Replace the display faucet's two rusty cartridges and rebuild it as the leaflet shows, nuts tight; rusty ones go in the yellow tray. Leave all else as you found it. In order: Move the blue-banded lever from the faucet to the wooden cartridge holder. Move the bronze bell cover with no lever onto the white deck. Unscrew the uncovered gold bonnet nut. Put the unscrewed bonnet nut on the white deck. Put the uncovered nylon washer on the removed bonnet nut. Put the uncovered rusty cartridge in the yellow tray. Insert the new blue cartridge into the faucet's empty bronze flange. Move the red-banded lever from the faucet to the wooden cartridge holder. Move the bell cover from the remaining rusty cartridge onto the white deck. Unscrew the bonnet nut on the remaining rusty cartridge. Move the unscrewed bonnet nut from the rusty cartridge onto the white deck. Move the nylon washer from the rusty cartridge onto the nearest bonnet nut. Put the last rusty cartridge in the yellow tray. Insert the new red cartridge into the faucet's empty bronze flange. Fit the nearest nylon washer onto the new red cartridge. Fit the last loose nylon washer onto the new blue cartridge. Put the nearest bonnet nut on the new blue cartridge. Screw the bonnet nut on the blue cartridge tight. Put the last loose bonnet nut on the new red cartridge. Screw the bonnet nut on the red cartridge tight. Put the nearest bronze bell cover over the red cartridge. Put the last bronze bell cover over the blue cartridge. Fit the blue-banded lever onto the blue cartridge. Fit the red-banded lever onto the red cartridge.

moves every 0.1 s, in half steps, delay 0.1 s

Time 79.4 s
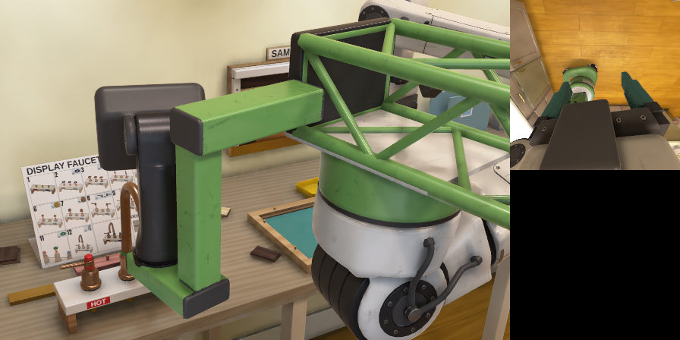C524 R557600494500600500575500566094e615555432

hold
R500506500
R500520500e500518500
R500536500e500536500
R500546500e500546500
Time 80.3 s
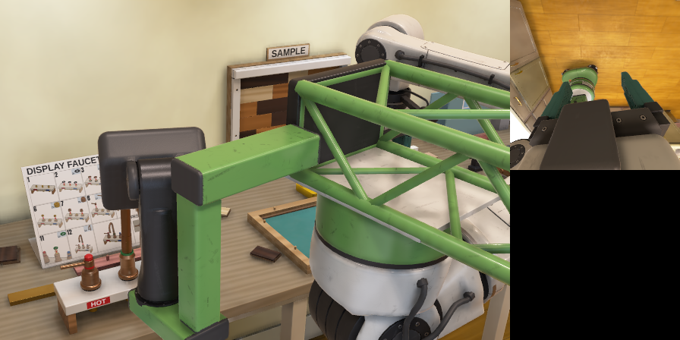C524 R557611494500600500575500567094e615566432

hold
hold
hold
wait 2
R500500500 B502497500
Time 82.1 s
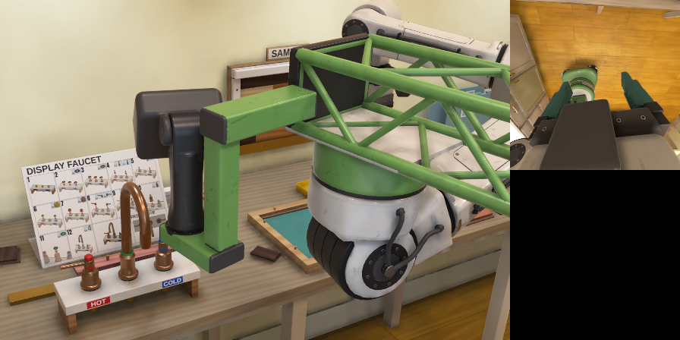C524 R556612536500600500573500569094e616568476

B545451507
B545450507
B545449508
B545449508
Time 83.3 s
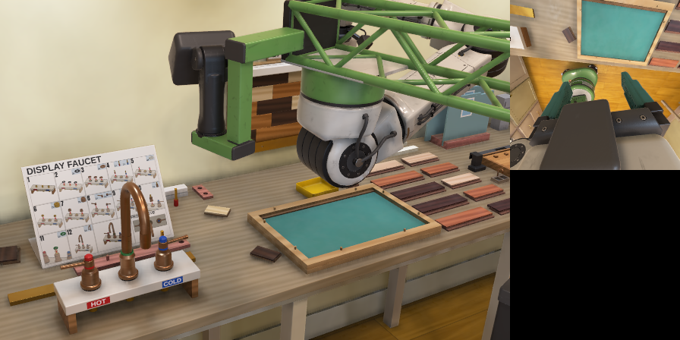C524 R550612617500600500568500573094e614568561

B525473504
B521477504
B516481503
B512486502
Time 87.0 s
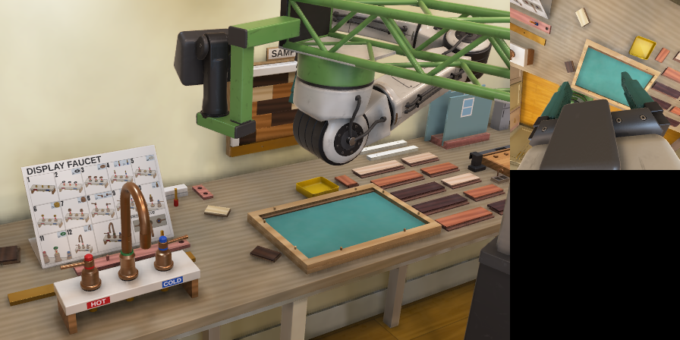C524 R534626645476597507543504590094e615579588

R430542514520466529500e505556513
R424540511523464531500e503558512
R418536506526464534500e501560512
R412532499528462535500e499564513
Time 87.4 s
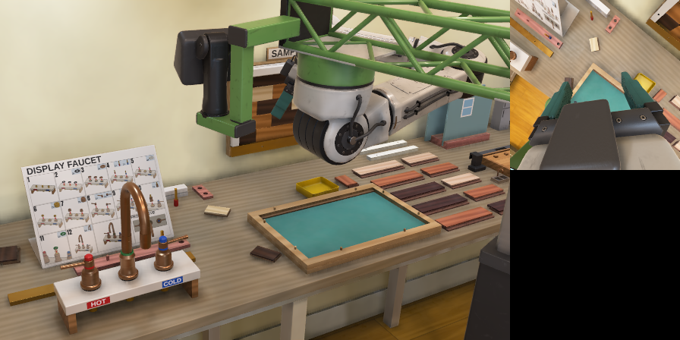C524 R520634648455589511519498598094e615590591

R407526492532462537500e497568512
R402520484534462540500
R399510476537462544500e491580509
R399498467541462545500e490568507
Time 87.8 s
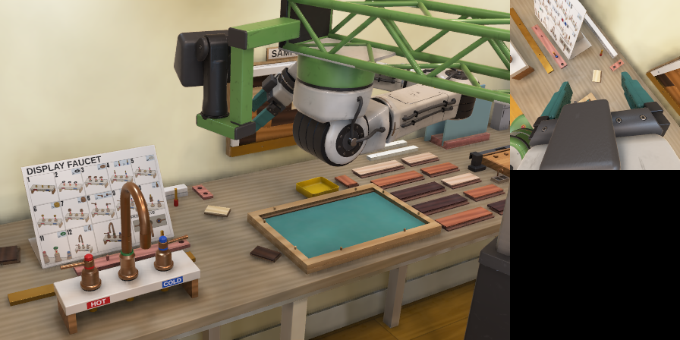C524 R500641647430570513495477597094e614606594

R401488457546464549500e484572506
R403478447548468553500e481584502
R408464436552472555500e478584501
R414450430561474554500e468576507
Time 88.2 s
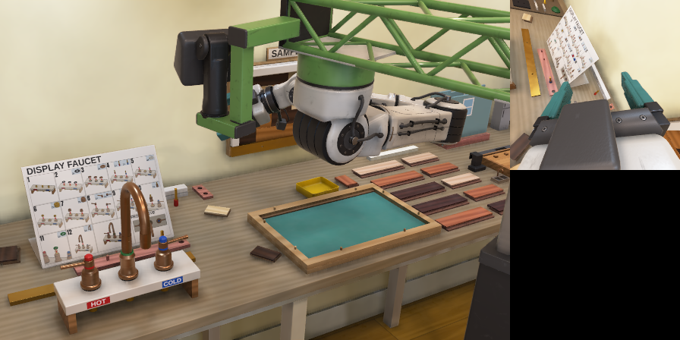C524 R479639638408538509485444581094e611621595

R419444428571474552500e462562516
R427444429583478545500e457540526
R434448432593482536500e454516538
R440456430601484529500e451496548
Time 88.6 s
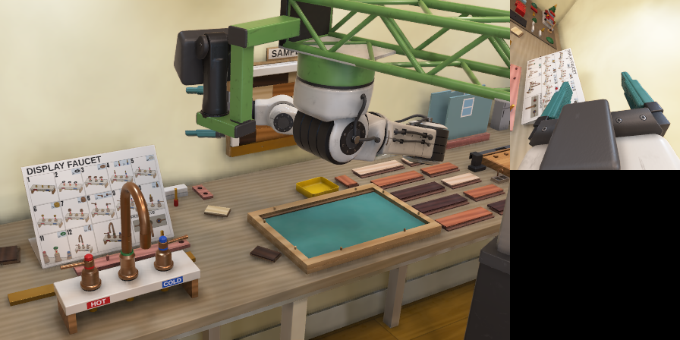C524 R464629625400503501498413548094e603634599

R442458429608484528500e448482551
R445454420615484533500e442474555
R452448408616482540500e438470553
R466438407608482547500
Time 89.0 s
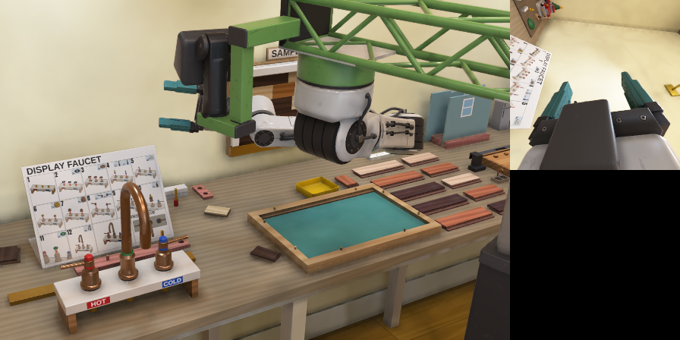C524 R450618608403485480521408466094e592631609

R483434408597480551500
R498436409586476553500e449472534
R510446406578472551500e454474529
R520464404573468547500e451478526
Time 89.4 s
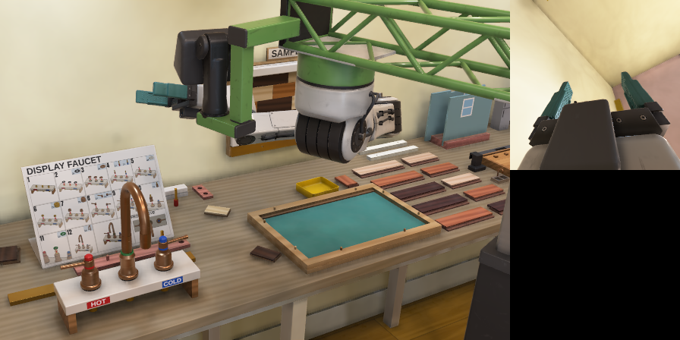C524 R445605588416476452554466423094e580625618

R527484402572466544500e452474524
R530504406571464541500e452474522
R533524414570462539500e453474520
R535542424569460536500e454474519
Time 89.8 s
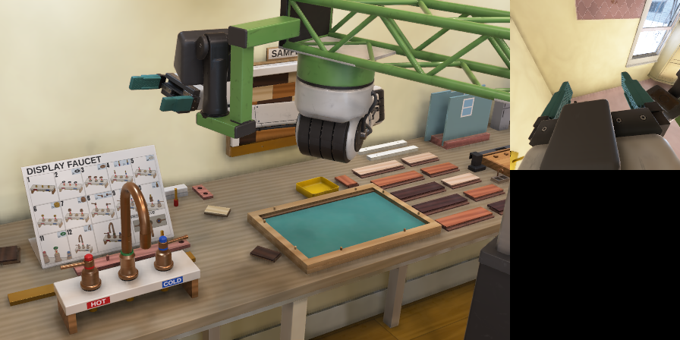C524 R450601568438486423573527437094e570620623

R535558437566460533500e453474516
R532568453566460528500e449474514
R529578469566460524500e452474513
R527582484563462520500e451476511
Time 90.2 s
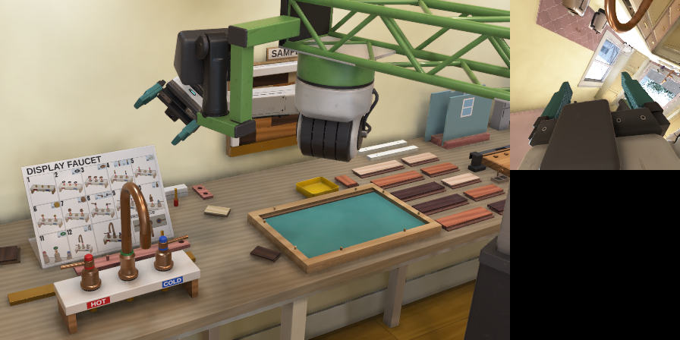C524 R457610555460511409574563475094e560615626

R522582499562464518500e456476509
R517580515561464517500e457476507
R511578529558466513500e455474506
R504572539555470510500e458474505
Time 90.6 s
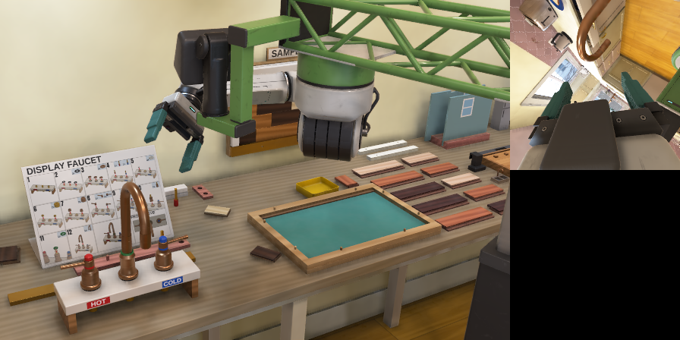C524 R462628553480548415563573527094e551610628

R501564547554474507500e459480503
R498554552552476506500e462480502
R494546557548478505500e464480501
R490538559545480503500e466482502
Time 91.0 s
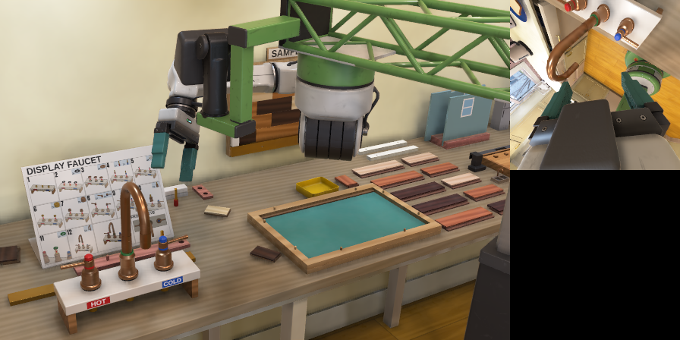C524 R463642562492577437547558566094e543606629

R489530559541482501500e469482501
R489524559539486500500e473482501
R488516554538488500500e474482499
R487512551533490500500e477486498
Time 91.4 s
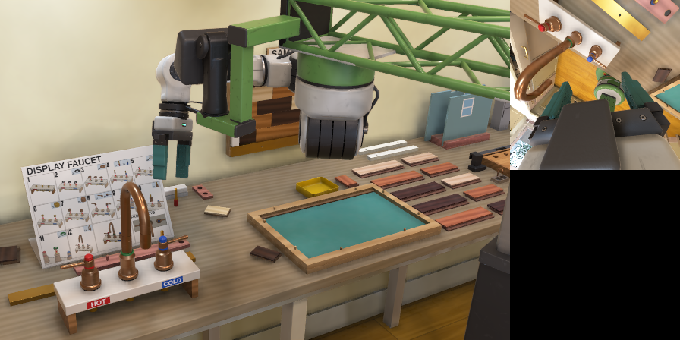C524 R460651576498594467535532588094e537603629

R487506547529492500500e481488498
R488500541524492500500e483490499
R489500533522494499500e485492500
R491502529518496499500e489492499
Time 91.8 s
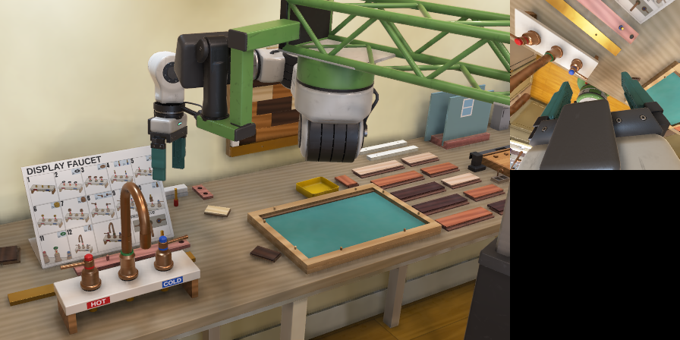C524 R458652586500599488528512595094e532600629

R494500523513498500500e494494499
R494496517511498501500e496494500
R495498511507498499500e496498500
Re496500500
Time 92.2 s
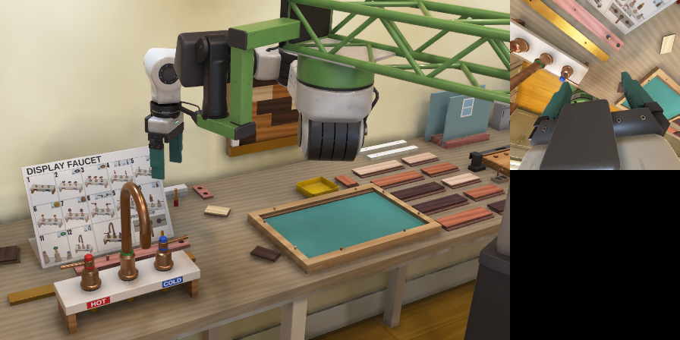C524 R456652591500600498526502597094e530599628

hold
hold
hold
hold
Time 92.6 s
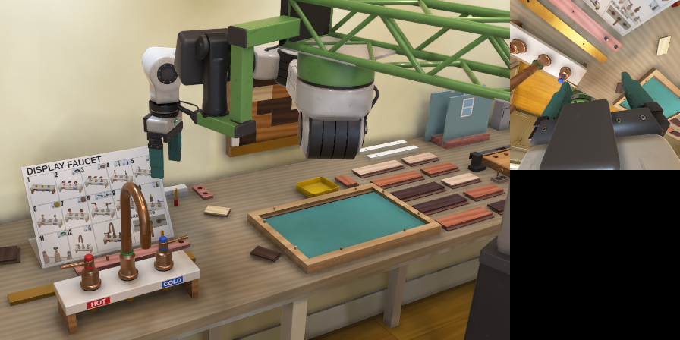C524 R456652592500600500526500597094e530599628

hold
hold
R502500477502496501460
R501500450502492501460
R500500423500490500460
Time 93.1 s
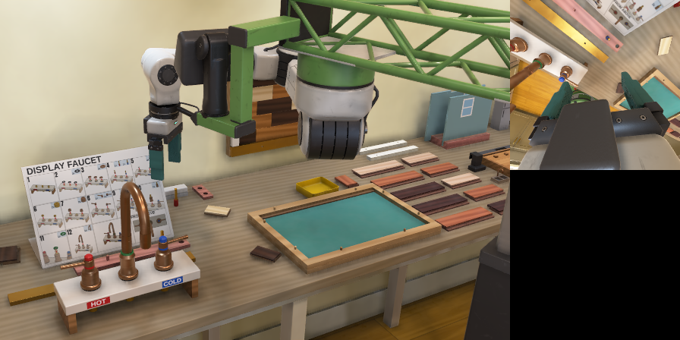C524 R456652589500600500524500597094e529599628

R499502407500488500500
R499514401500486500460
R500528405500484500464
R499552425497484501500
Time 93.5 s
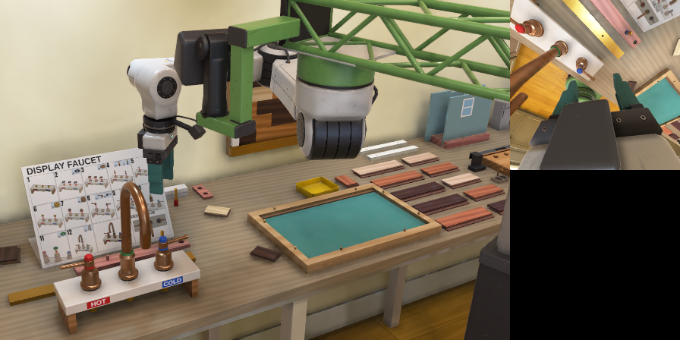C524 R456655570500600501515499599062e518599626

R501572445499484502500
R501570470500486500500
R500552487500490500500
R499528497
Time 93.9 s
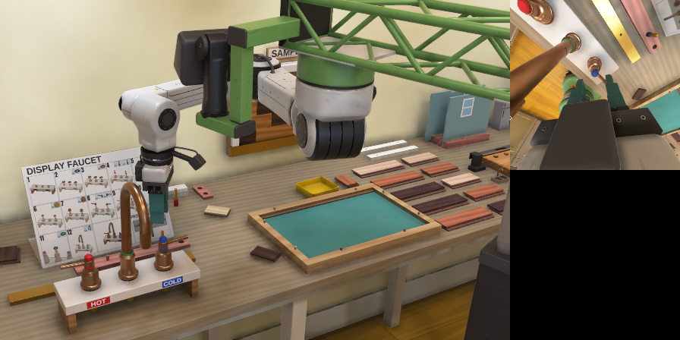C524 R456668560500600501504499600039e509606623

hold
hold
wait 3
R502518501500500500494
R502538501
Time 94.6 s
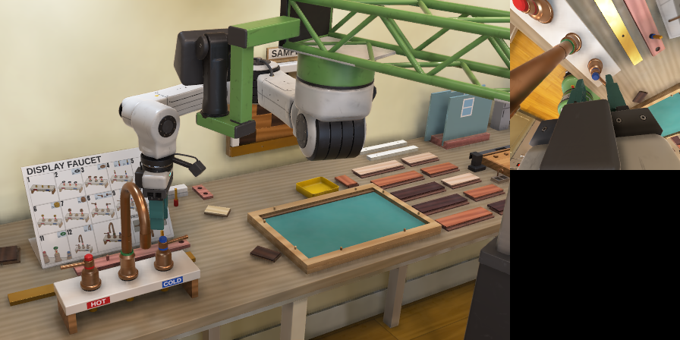C524 R456670559499600500503500600039e508608623

R500546500
R500544500e502536496
R500542500e502534496
R500536500
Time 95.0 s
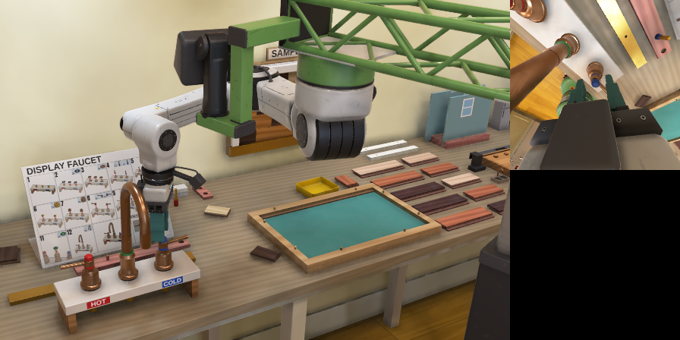C524 R456678560500600500503500600039e509613623

R500520500
hold
hold
R500500500498500499467
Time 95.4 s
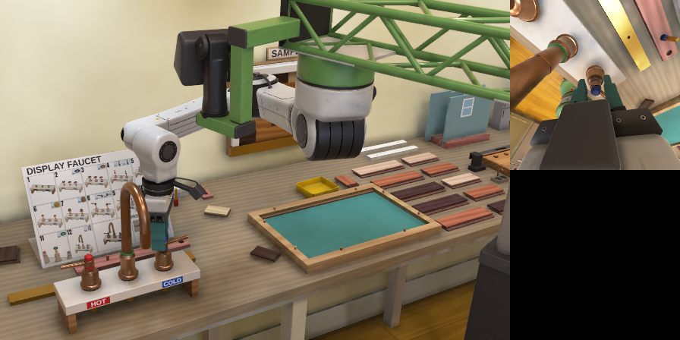C524 R456684560499600501503500600033e509617622

hold
R500500500500500500500
R501500498
hold
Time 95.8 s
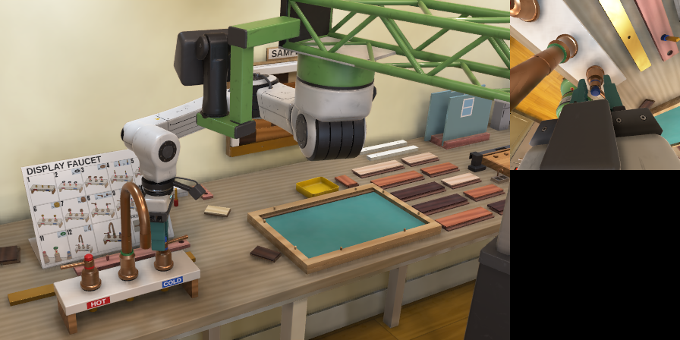C524 R456684560500600500503500600028e509617622

hold
hold
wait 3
R500492500
R500482500
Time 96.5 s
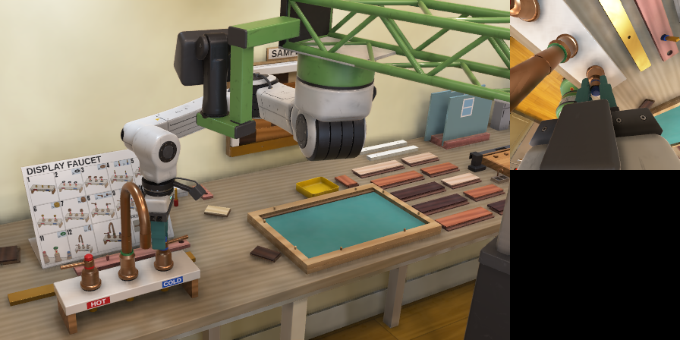C524 R456684560500600500503500600020e509617622

R500472500
R498466504
R487464525
R471470548
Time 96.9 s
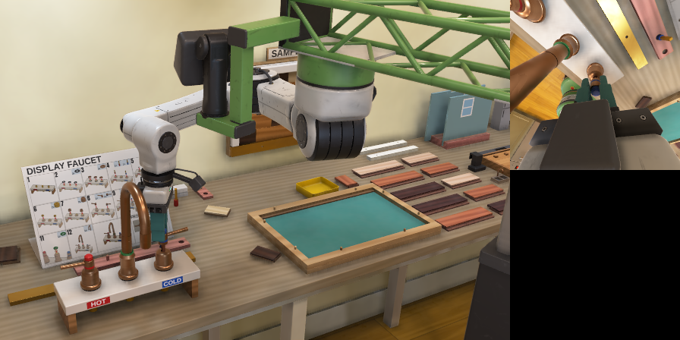C524 R456679560500600500503500600020e509614623

R454482567
R441492572
R430498571
R424500564
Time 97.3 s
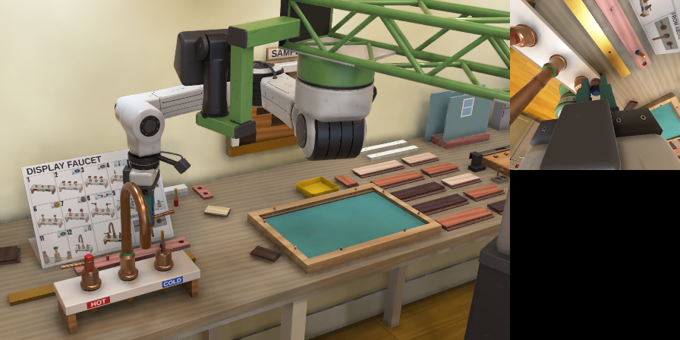C524 R445675574500600500503500600020e511610624

R417500556e461504484
R412502548e452506480
R416520539e445514475
R424544531
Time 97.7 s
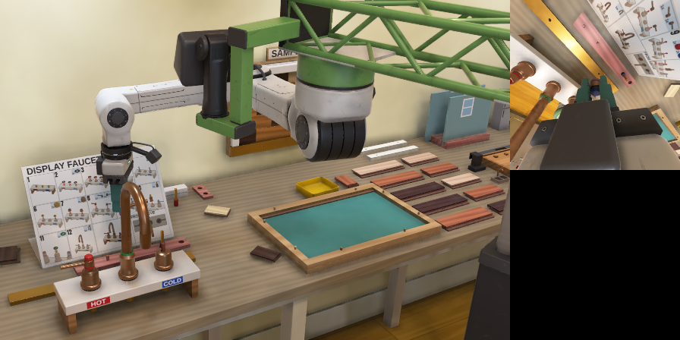C524 R429675585500600500503500600020e503610621

R443568522
R466582513
R484574506
R493556501
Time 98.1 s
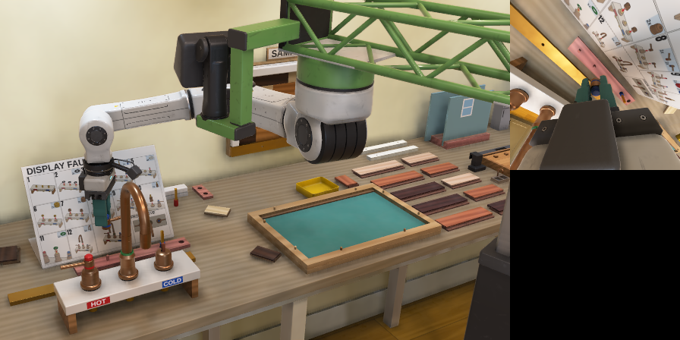C524 R417688590500600500503500600020e495617616

R498530499
hold
hold
hold
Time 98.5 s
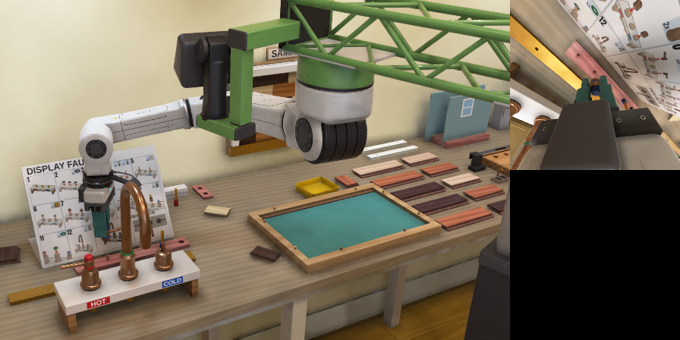C524 R416696590500600500503500600020e494621614

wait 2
R501516498
R503536497
R504544495
R503538497
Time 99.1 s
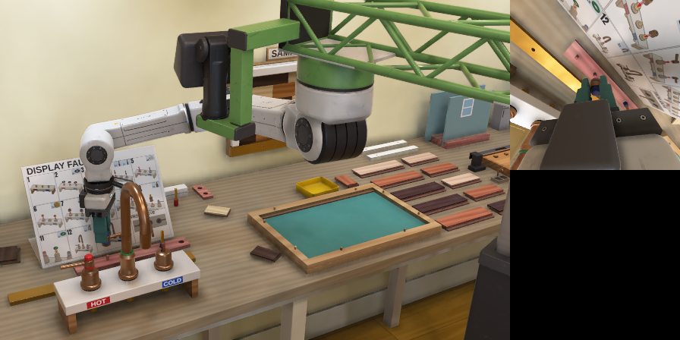C524 R417701590500600500503500600020e494623614

R503528497
R501520498
R500512500
R500508500
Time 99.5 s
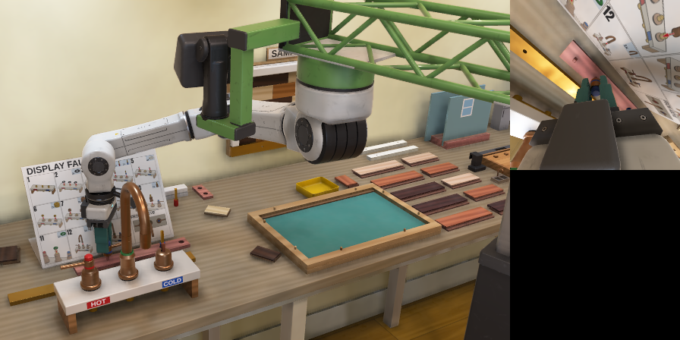C524 R417706589500600500503500600020e494627613

R500506500
R500506500
R500504500
hold
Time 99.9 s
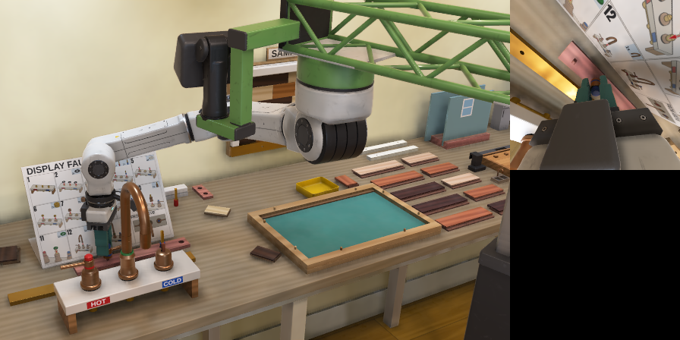C524 R417708589500600500503500600020e494628613

hold
hold
R500508500
R500516500
R501514498
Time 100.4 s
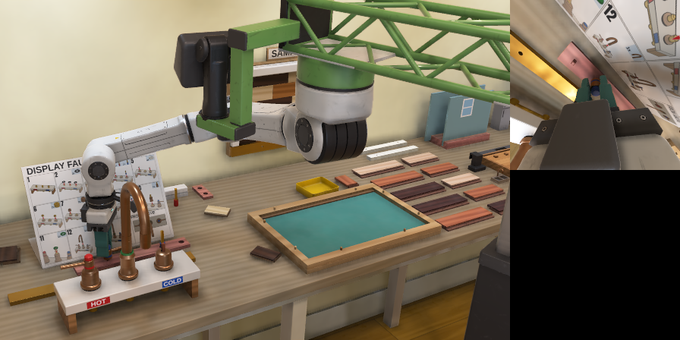C524 R417709589500600500503500600020e493628612

hold
hold
R500500500500500500510
hold
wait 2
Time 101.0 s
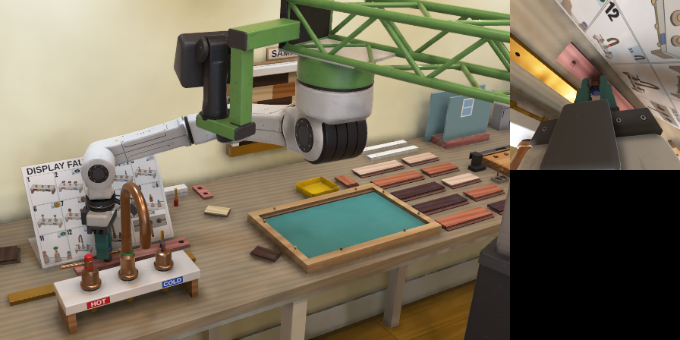C524 R417710589500600500503500600020e493629612

hold
hold
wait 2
R501490498
R503480499
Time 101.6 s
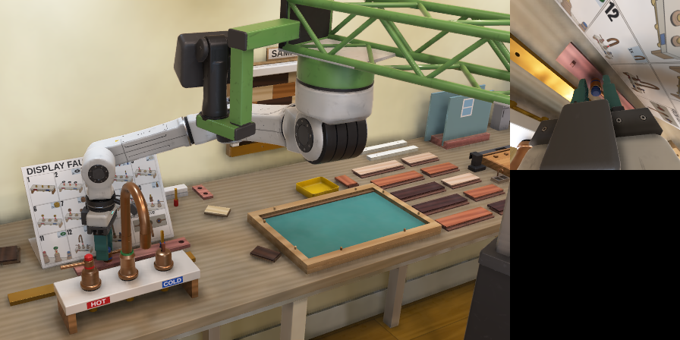C524 R417710589500600500503500600030e493629612

R502466501
R499456502500502500520
R501442498500514500500
R503432497500528500500
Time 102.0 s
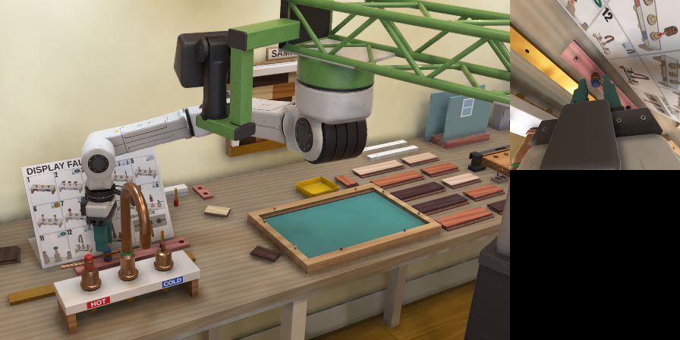C524 R417703589500600500505500600030e494625613

R510428493500538500500
R516432490500540500500
R521440483498538499500
R526448481498538499500e517482512
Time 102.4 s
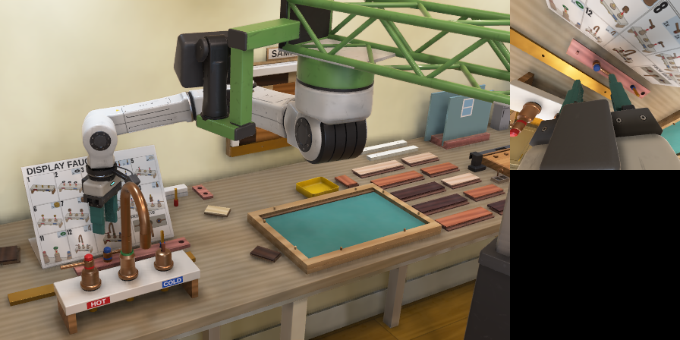C524 R419688587499600500531500595050e496618616

R533456476500540500500e519488511
R539462472500540500500e519488511
R546470466500538500500
R552480462498538499500
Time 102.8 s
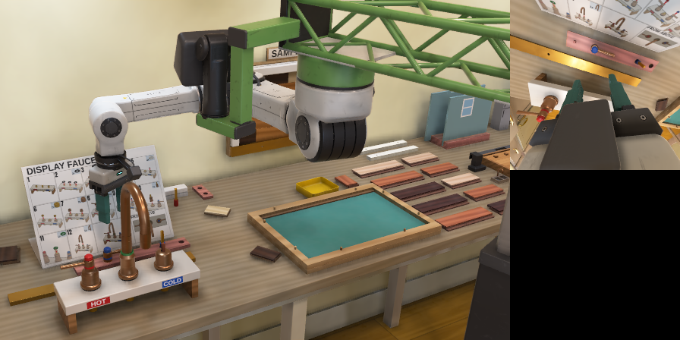C524 R427680582499600501557500582050e500614619

R557486458498538499500
R563492454499538497500
R566496451501538498500
R567500449500540500500
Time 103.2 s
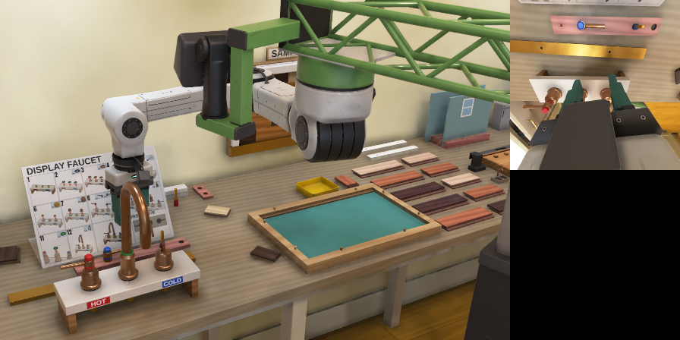C524 R439677573500600500577500564050e505613621

R569500450498540499500
R567502449498540499500
R557514458500538500500
R544530467500536500500
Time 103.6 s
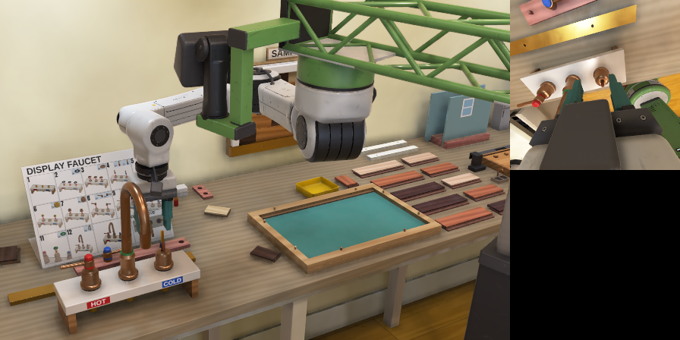C524 R453677563500600500592500539050e509614623

R524544482498524499500e506538496
R508550493e506540496
R501550498
R500542500
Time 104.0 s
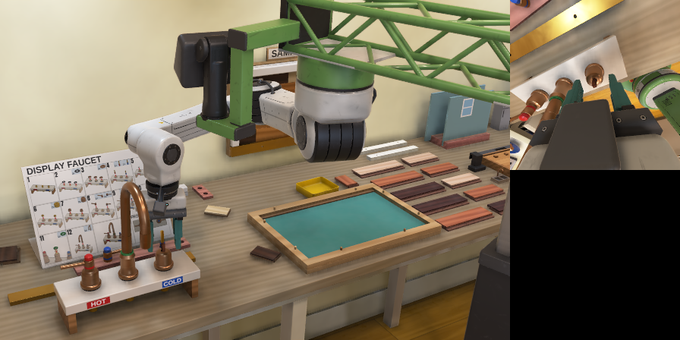C524 R458687559500600500597500526050e511621623

R499526502
hold
hold
R501498498500500500460
R501498498500500500460
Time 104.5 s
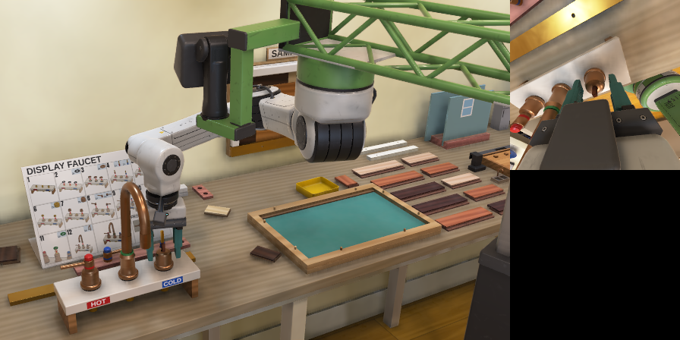C524 R458692560500600500597500526050e511624622

R500500500500500500460
hold
hold
R500500500500500500460
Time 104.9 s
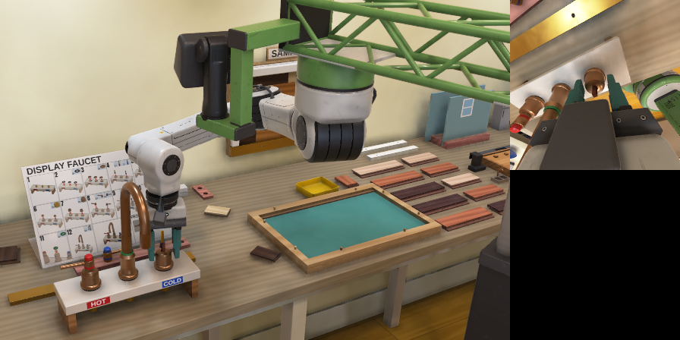C524 R458692560500600500597500526045e511624622

R500498500500500500464
hold
hold
R501500498
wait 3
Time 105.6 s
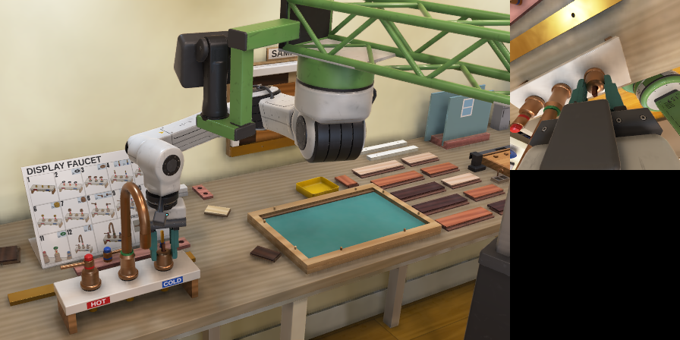C524 R458692559500600500597500526035e511624622

R500490500
R500478500
R502464501
R502454501
R500448500
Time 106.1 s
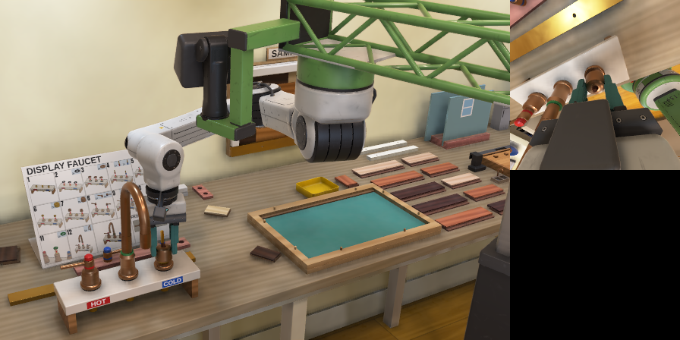C524 R458688559500600500597500526035e511621622

R501450503
R512458521
R525472542e552486517
R532500554
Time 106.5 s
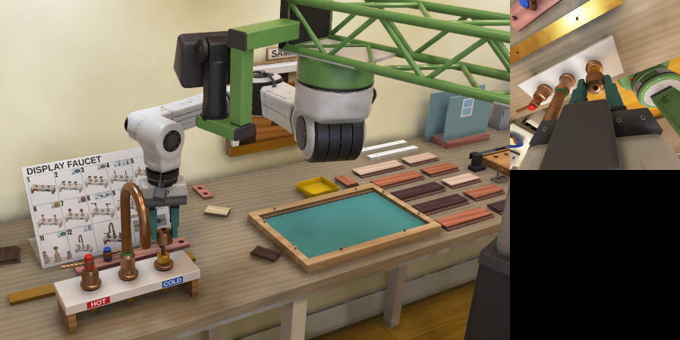C524 R459678561500600500597500526035e512615624

R531528552
R520556533
R508570512
R500564500
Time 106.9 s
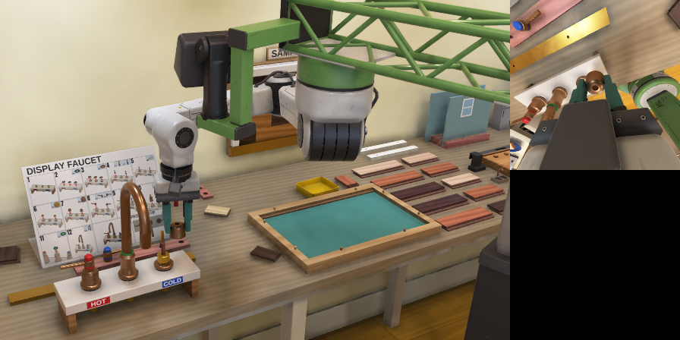C524 R464682571500600499597500526035e525617627

R498546499
R500528500
R500516500
R500510500
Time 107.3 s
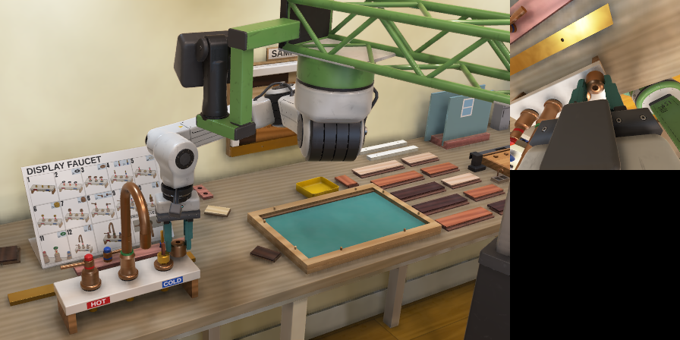C524 R464693571500600500597500526035e525623626

R500508500
R500504500
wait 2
R500502500500500500510
R500500500
hold
